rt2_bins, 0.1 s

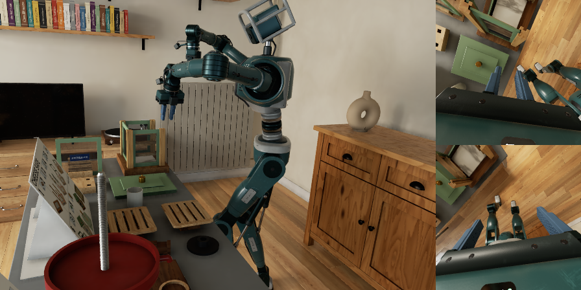R 396 -125 460, 0 0 -100, 0 -100 0, 110. L 447 200 293, 18 -22 -96, -79 -61 0, 28. Base. Camera 123 1650 593, 6 -96 -27, -100 -8 6

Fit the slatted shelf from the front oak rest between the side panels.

0 128 128 128 128 128 128 0 128 128 128 128 128 128 189 108 128 132
